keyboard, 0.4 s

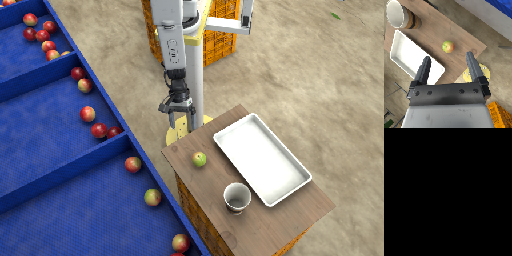R -61 947 619, 8 83 -55, -93 25 26, 68. Camera 1151, -3 84 54, 100 3 0

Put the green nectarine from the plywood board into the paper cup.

> d45 f86 w21 k2 q8 j3
